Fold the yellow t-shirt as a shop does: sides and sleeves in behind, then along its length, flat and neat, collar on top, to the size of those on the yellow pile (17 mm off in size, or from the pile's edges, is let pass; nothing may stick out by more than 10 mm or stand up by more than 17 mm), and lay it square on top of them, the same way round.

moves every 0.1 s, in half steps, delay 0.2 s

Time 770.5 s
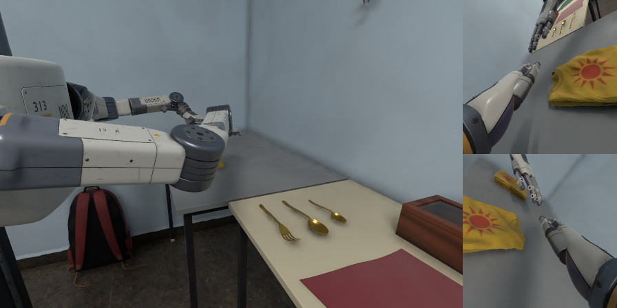C518 R495572464505596528514472595030t556604575i527643597m504653602r482645598l460623585e485538346 L464573519522597489419525553029t555396574i527357596m504347602r482355598l460377585e370533493

hold
hold
hold
hold
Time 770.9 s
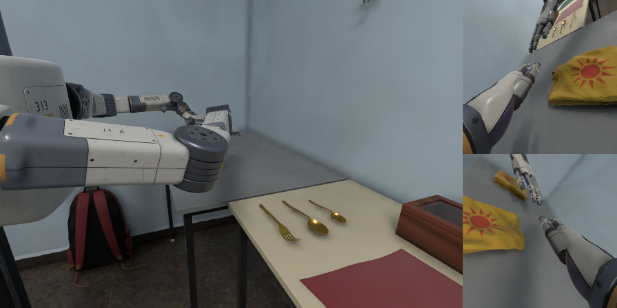C518 R495573464505596528514472595030t556604575i527643597m504653602r482645598l460623585e486539346 L464572519523597490418525552029t555396574i527357596m504347602r482355598l460377585e369532493

L500500500
R501500498 B500500501
R506500495500502500500 B500500503
R509500492 B500500505
R511500488500502500500 B500500508
R515500484500504500500 B500500510
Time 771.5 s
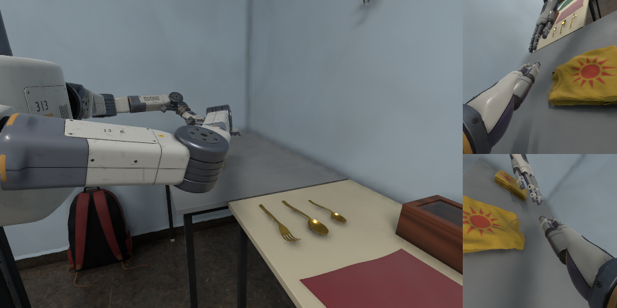C518 R495573464505596528514472595030t556604575i527643597m504653602r482645598l460623585e486539345 L463572520523597490418525552029t555396574i527357596m504347602r482355598l460377585e368532493

R520500480500506500500 B500500512
R523500477500506500500 B500500514
R524500475500506500500 B500500515
R526500472500508500500 B500500517
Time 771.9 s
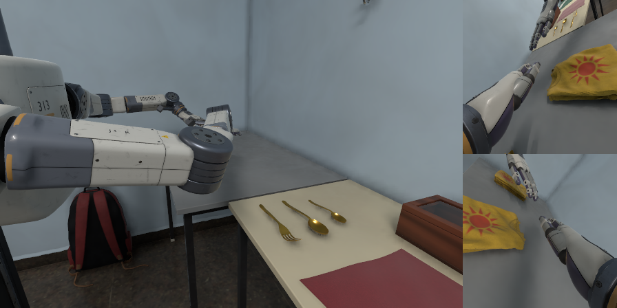C518 R495572464505596528514472595030t556604575i527643597m504653602r482645598l460623585e489539345 L457572522523597490417525549029t555396574i527357596m504347602r482355598l460377585e363532493

R527500471500508500500 B500500518
R531500469500508500500 B500500520
R534500465500508500500 B500500521
R534500465500508500500 B500500522
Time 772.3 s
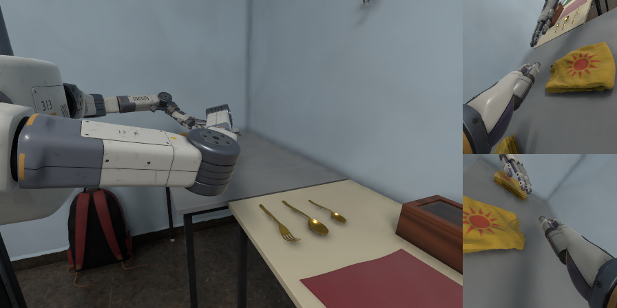C518 R495572464505596528514471595030t556604575i527643597m504653602r482645598l460623585e491540345 L449572526524597491414525545029t555396574i527357596m504347602r482355598l460377585e357532492

R536500462500510500500e519496464 B500500523
R536500462500510500500 B500500523
R536500462500510500500 B500500523
R536502462499510502500 B500500524
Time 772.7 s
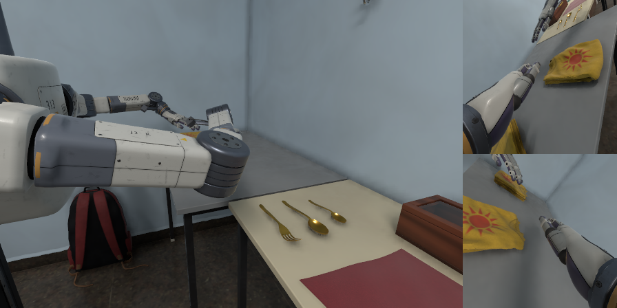C518 R495573464505596528514471595030t556604575i527643597m504653602r482645598l460623585e496541345 L437572530524597493411525539029t555396574i527357596m504347602r482355598l460377585e348532489

R535500464499508502500 B500500523
R535500464500508500500 B500500522
R535500464498510499500 B500500522
R532502464498510499500 B500500522
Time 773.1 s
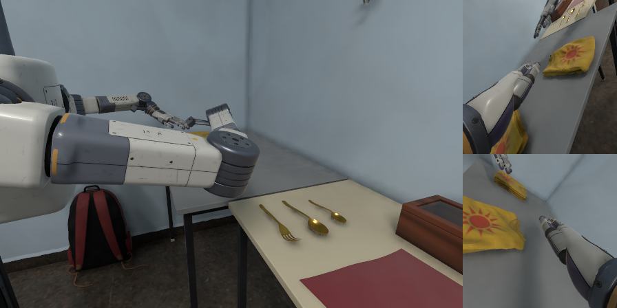C518 R495572464504596528514471595030t556604575i527643597m504653602r482645598l460623585e501541345 L423572533525597495409525532029t555396574i527357596m504347602r482355598l460377585e336532486

R529500469500508500500 B500500520
R529500472500506500500 B500500518
R528500473500506500500 B500500517
R525500474500506500500 B500500516
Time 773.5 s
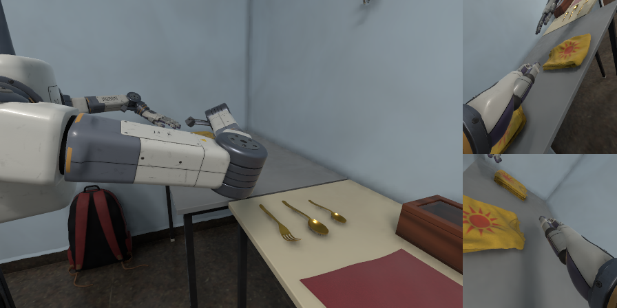C518 R495573464505596528514472595030t556604575i527643597m504653602r482645598l460623585e503542346 L413572535525597496407525527029t555396574i527357596m504347602r482355598l460377585e329532483

R520500477500506500500 B500500514
R519500482500506500500e509494482 B500500511
R515500486 B500500509
R511500488500502500500 B500500508
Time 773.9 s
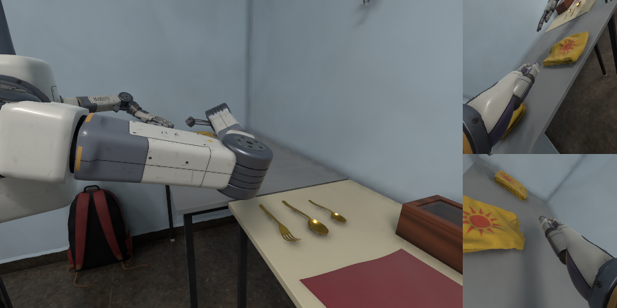C518 R495573464505596528514471595030t556604575i527643597m504653602r482645598l460623585e506542346 L403572536525597498406525522029t555396574i527357596m504347602r482355598l460377585e322532480

R509500492 B500500506
R505500496500502500500
R501500498
hold
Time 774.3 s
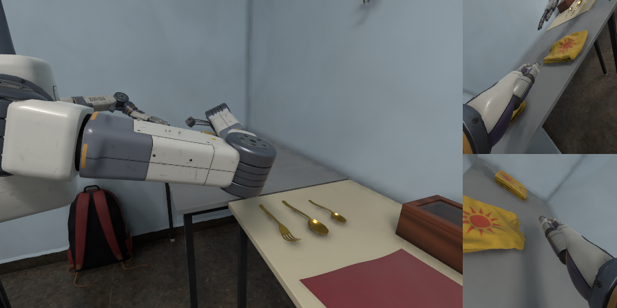C518 R495573464505596528514472595030t556604575i527643597m504653602r482645598l460623585e507542347 L399572537525597498405525520029t555396574i527357596m504347602r482355598l460377585e320532479

hold
hold
R493506502502498501500 L510502500e506500505
R485512506503494500500 L522504501498502499500e514500508
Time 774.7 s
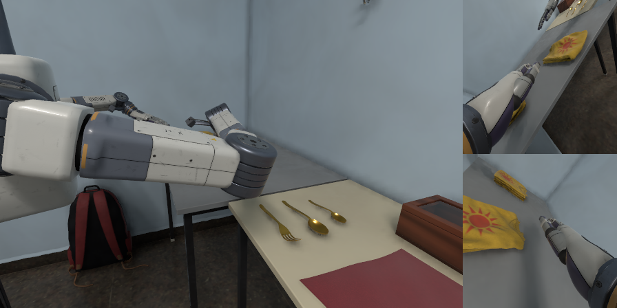C518 R495573464505596528514471595030t556604575i527643597m504653602r482645598l460623585e507542346 L399572537525597498405525520029t555396574i527357596m504347602r482355598l460377585e320532479

R480520507503492500500 L528506503498504499500e521514508
R477522507504490501500 L529508502498504499500
R476524509507490500500 L532512501498504499500
R476524509507490500500 L536512499500504497500
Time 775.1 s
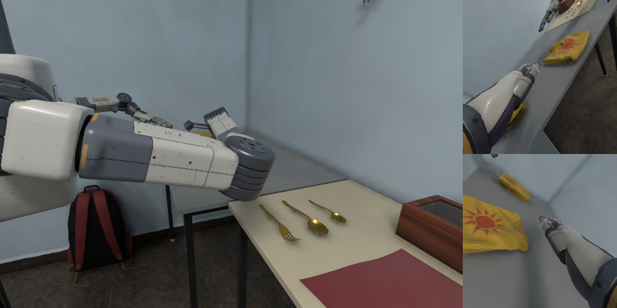C518 R491576465503595531509469595030t556604575i527643597m504653602r482645598l460623585e506545347 L404574537526597497406526522029t555396574i527357596m504347602r482355598l460377585e324534481

R476528509504488501500 L537512501500504497500
R476528509507488500500 L536514499498506499500
R476530509507488500500 L537514498498506499500
R477530510507488500500 L538516496500504497500
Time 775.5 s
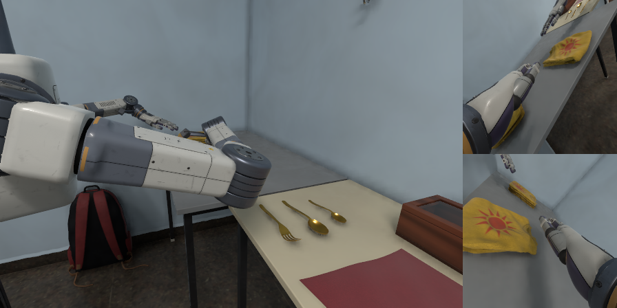C518 R486581467500594535502465594030t556604575i527643597m504653602r482645598l460623585e505548347 L411576537527596495407527524029t555396574i527357596m504347602r482355598l460377585e329540482

R479528512507486500500 L538518496500504497500
R480530510506486502500 L538520496498506499500
R483528510507488500500 L536522495498506499500
R484528508507488500500 L536524492500506497500
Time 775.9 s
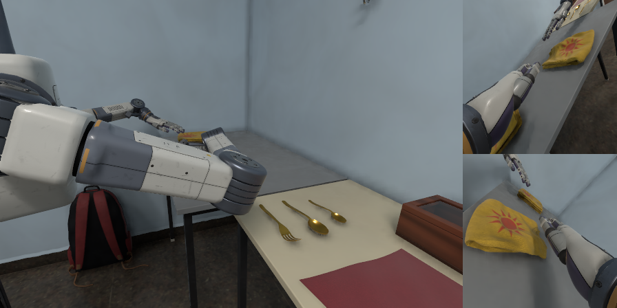C518 R481588470496592540492460591030t556604575i527643597m504653602r482645598l460623585e503552348 L420580536528596493408529528029t555396574i527357596m504347602r482355598l460377585e339547484

R484526508506488502500 L533524493500506497500
R487524508506488502500 L533524493500506497500
R490524507506490499500 L532526494498506499500
R492522507506492499500 L530526493498506499500
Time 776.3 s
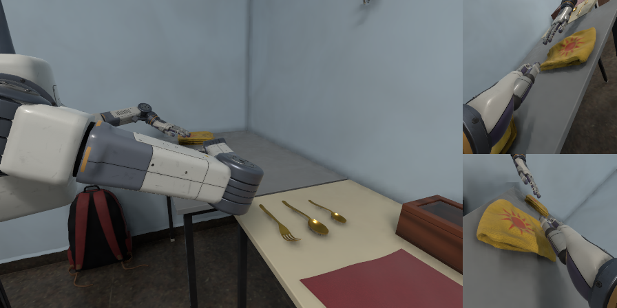C518 R477593472492590543485456589030t556604575i527643597m504653602r482645598l460623585e502553349 L427585535529595491410530532029t555396574i527357596m504347602r482355598l460377585e345550485

R494518505504492501500 L527526491498506496500
R496516505504492501500e503480512 L524528491498506496500
R498518503 L523528493498506499500
R500522500 L522526491498506499500
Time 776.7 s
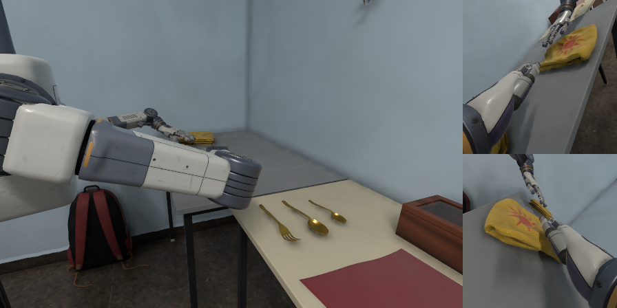C518 R476598473489588546479452585030t556604575i527643597m504653602r482645598l460623585e502550352 L434591533531594488413533536029t555396574i527357596m504347602r482355598l460377585e353555485

R500524500 L519524492500506497500
R499522502 L516526492500506497500
R498518503 L515526494498506499500
R499518502 L512524494498504499500
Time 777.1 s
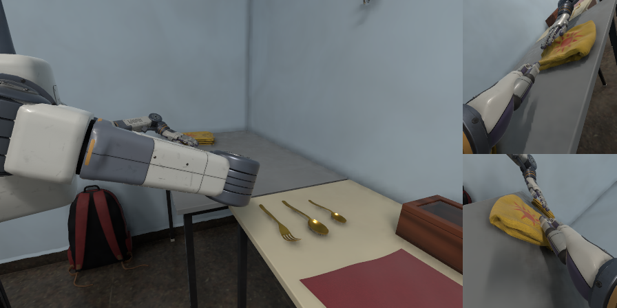C518 R475602473488588547478452585030t556604575i527643597m504653602r482645598l460623585e501552353 L438597531531594486415534540029t555396574i527357596m504347602r482355598l460377585e359557484

R500516503 L511522496
R499512502 L509522494
R500510503 L506520495
R500510503 L505518496
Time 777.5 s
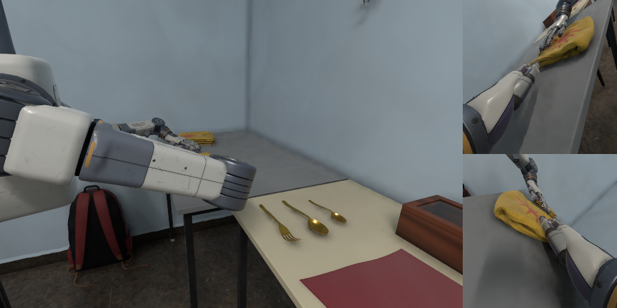C518 R475606474488588547478452585030t556604575i527643597m504653602r482645598l460623585e499554353 L441602530532594485416535541029t555396574i527357596m504347602r482355598l460377585e362559483

R499508502 L504516498
R499508502r500500499 L502514497
L501514498
R499506502 L501510498
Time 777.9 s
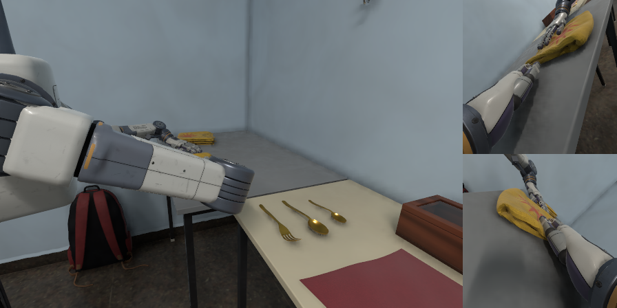C518 R475607474488588547479452585030t555604574i527643597m504653602r482645598l460623585e498556354 L441605529532594485416535541029t555396574i527357596m504347602r482355598l460377585e363560483

L501506498
L500502500
Rr500500501
Ri499500500
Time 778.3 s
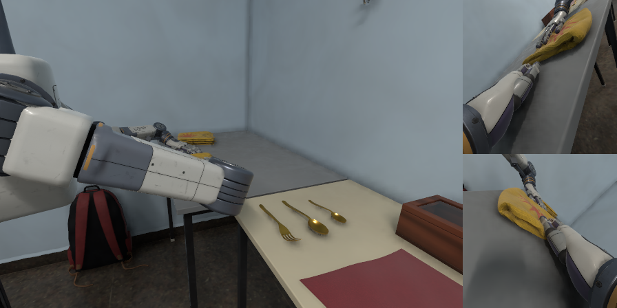C518 R475607474488588547479452585029t555604574i527643597m504653601r482645597l460623585e498556354 L442607528532594485416535541029t555396574i527357596m504347602r482355598l460377585e364561482

hold
Rr500499500
Rr500499501
Rr500499500 L506500499500502500500
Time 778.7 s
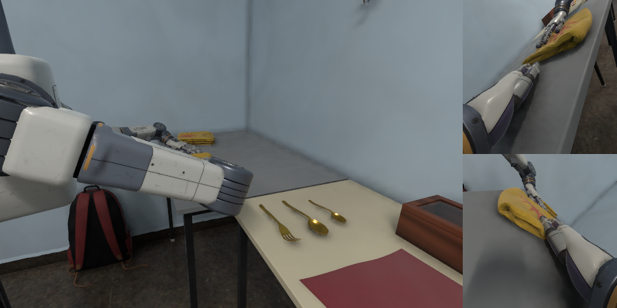C518 R475607474488588547479452585029t555604574i526643597m504653601r482645597l460623585e498556354 L442607529532594485416535541029t555396574i527357596m504347602r482355598l460377585e364561482

L510500497500504500500
L512500494500506500500
R502504501 L510502493500506500500
L509502494500506500500
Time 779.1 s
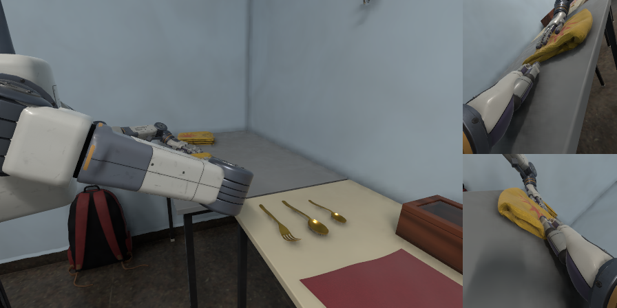C518 R475608474488588547479452585029t555604574i526644597m504653601r482644597l460623585e498556354 L443606528531594484417535543029t555396574i527357596m504347602r482355598l460377585e366560483

R500506500 L509500494500506500500
Ri501500500 L509500494500508500500
L509500494500508500500
Rt501499501 L509500492500506500500
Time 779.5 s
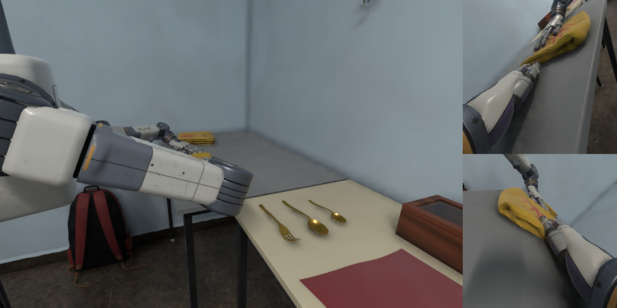C518 R475608474488588547479452585029t555604574i526644597m504653601r482644597l460623585e498556354 L445607527531594483419535546029t555396574i527357596m504347602r482355598l460377585e368560483

L509500492500506500500
L508498493500506500500
L509498494498506499500
Rt500499501 L508498493498506499500
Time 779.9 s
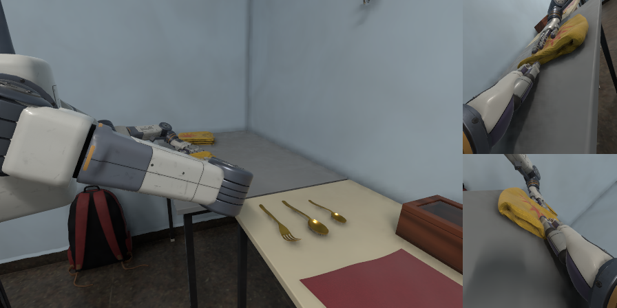C518 R475608474488587547479452585030t555604574i527644597m504653601r482644597l460623585e498557353 L447606525530594481422535551029t555396574i527357596m504347602r482355598l460377585e372559483

L506496495498504499500
Rt499499501i500500501 L508494496498504499500
Rt499500501 L508494496497506498500
Rt498500501i499499501 L506496495498504496500
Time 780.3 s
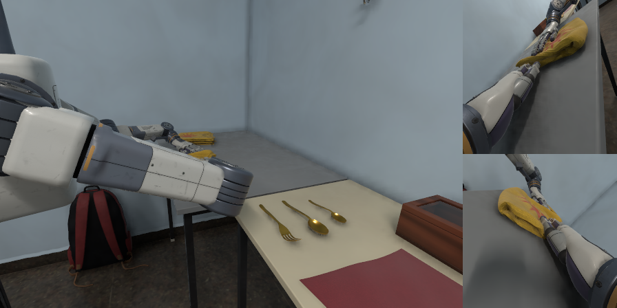C518 R475608474488587547479452585030t554604574i527644596m504653601r482644597l460623585e498557354 L448605523530593479424537553029t555396574i527357597m504347602r482355598l460377585e374559483

Rt496501501i499500500 L504496495498500496500
Rt497500501i499500500 L504498495498500496500
Ri500499500 L505500494495500496500
L507504490495500496500
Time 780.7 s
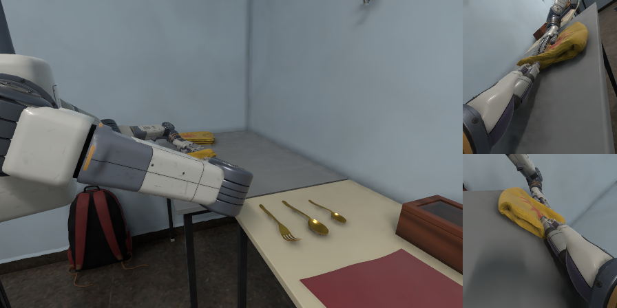C518 R475608474488587547479452585029t552605574i526644597m504653601r482644597l460623585e498557354 L450604522532592477426540554029t555396574i527357597m504347602r482355598l460377585e375559483

Rt498500501 L507508490497500498500
Rt497501501 L504510491498500496500
L505512494
Rt498500501 L505512494
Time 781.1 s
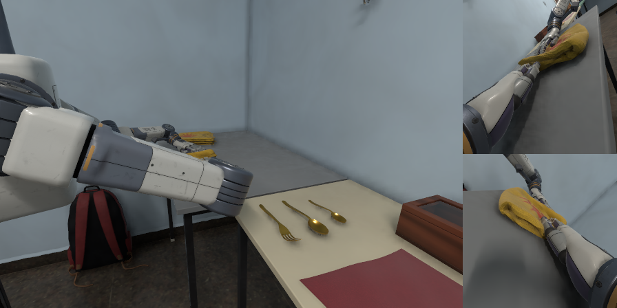C518 R475608474488587547479452585028t551605574i526643597m504653601r482644597l460623585e498557354 L451605520535590475427543553029t555396574i527357597m504347602r482355598l460377585e375561482

Rt500499501 L505512494498500499500
Rm500500501 L502510497
L501508498i500500501
Rt499500501i501501500
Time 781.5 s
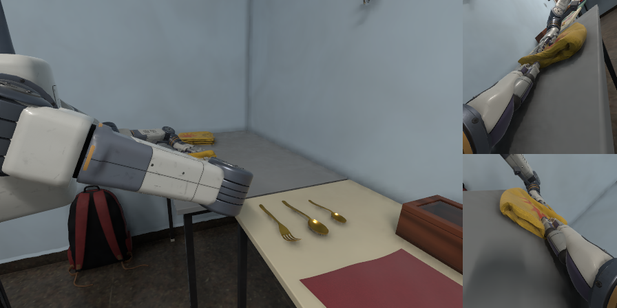C518 R475608474488587547479452585028t551605574i526643597m504653601r482644597l460623585e498557354 L452607519536589474427545552029t555396574i527357596m504347602r482355598l460377585e376562481

Ri500501500 L500504500
L502504501
Rt500500501
hold
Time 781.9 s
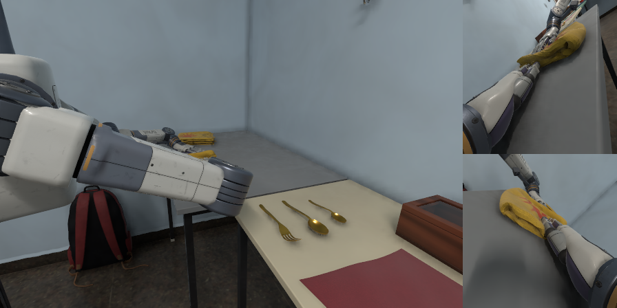C518 R475608474488588547479452585029t551605574i527644596m504654602r482644597l460623585e498557354 L452608519536589473428545552030t555396574i526356596m504347602r482355598l460377585e376562481

Ri500499501 L500502500
Li501501502
Rt500499500
hold
Rt501499500 Li501501501
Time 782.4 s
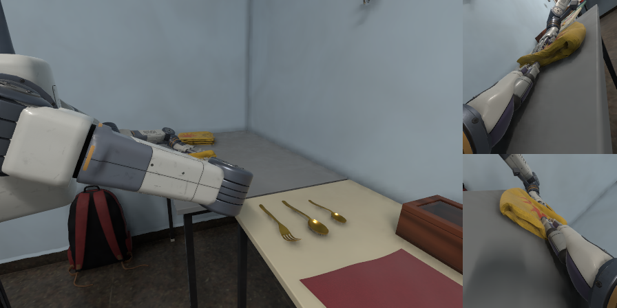C518 R475608474488587547479452585029t552605575i526643597m504654602r482644597l460623585e498557354 L452608519536589473428545552030t555396574i527356596m504347602r482355598l460377585e376562481

Ri501500500 Li500502501
Rt500500501
Rt498501501
Rt498500501m500499500
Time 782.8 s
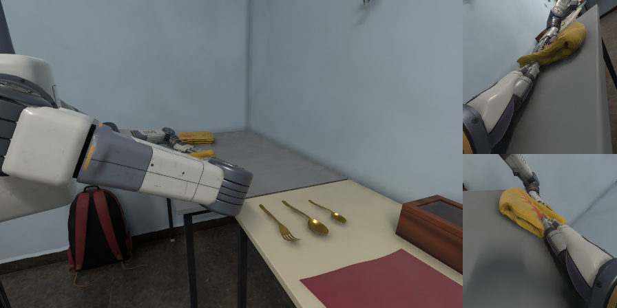C518 R475608474488587547479452585029t552605574i527643597m504654602r482644597l460623585e498557354 L452608519536589473428545552029t555396574i527357597m504346602r482355598l460377585e376562481

Rt499499501
hold
hold
hold
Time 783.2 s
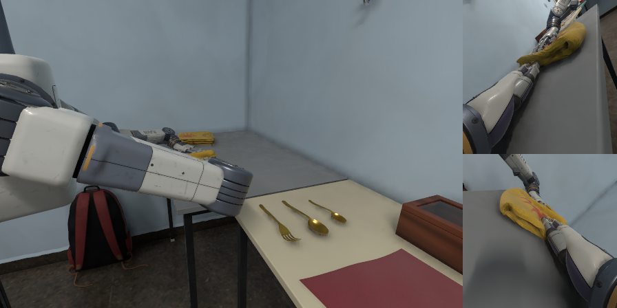C518 R475608474488587547479452585028t551605574i527643597m504653602r482644597l460623585e498557354 L452608519536589474428545552029t555396574i527357596m504346602r482355598l460377585e376562481

Ri500499500m500501500
hold
Li501500502
Rm500499501
Lm500501501
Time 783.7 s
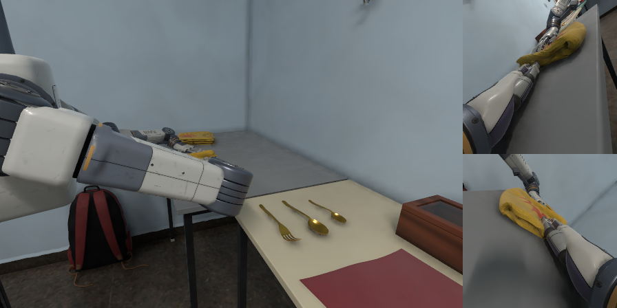C518 R475608474488588547479452585029t551605574i527643597m504654601r482644597l460623585e498557354 L452608519536589474428545552029t555396574i527357596m504346602r482355598l460377585e376562481

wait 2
Li500501501
hold
L500496500502500501500
Rt500501500 L499490502502500504500m500501502
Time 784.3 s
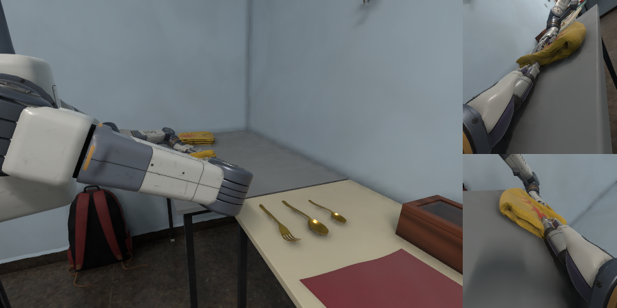C518 R475608474488588547479452585029t551605574i527643597m504653602r482644597l460623585e498556354 L452608519536589473428545552029t555396574i527357597m504347602r482355598l460377585e376562481

Rt500501500 L498486503504500505500
L496484505505500504500m501500500e484490508
Rt499499501 L491486506504498505500i500500499m500500499e477492507
Rt500499501 L485488506502496504500
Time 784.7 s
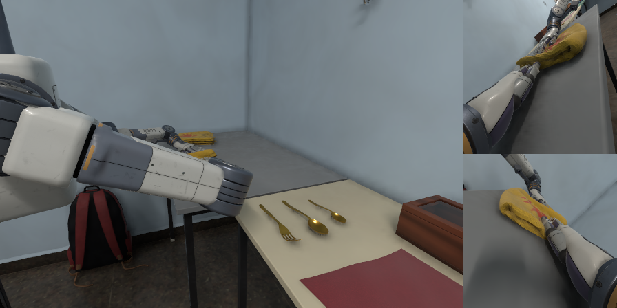C518 R475608474488588547479452585028t552606574i527643597m504653602r482644597l460623585e498557354 L451606519534591476426542553029t555396574i527357598m504347603r482355598l460377585e373561482

Ri499500501 L482492507502494504500i500499499
L478492509503492502500
Rt500500501i500501500 L473492509503488502500
L467490510502486504500
